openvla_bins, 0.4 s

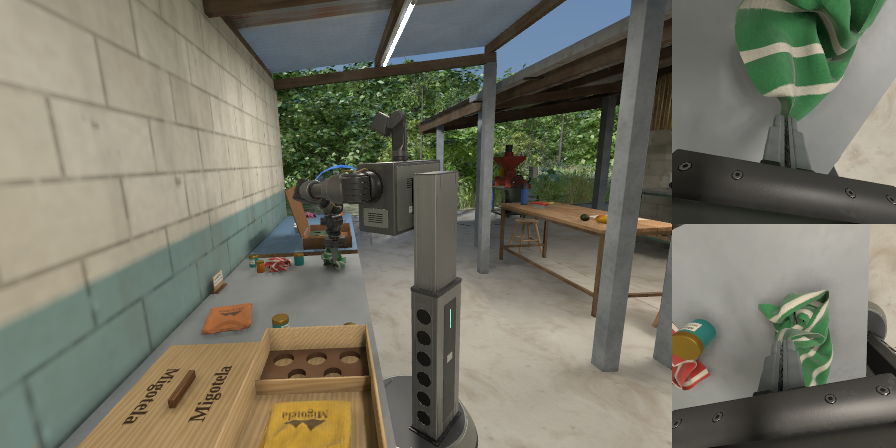R -34 80 1907, 2 100 8, 100 -1 -8, 2. L -7 186 1723, 1 96 26, 99 -6 16, 2. Base. Camera 602, -5 -98 -19

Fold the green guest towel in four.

124 109 126 124 98 128 0 122 103 113 134 138 137 2 128 128 128
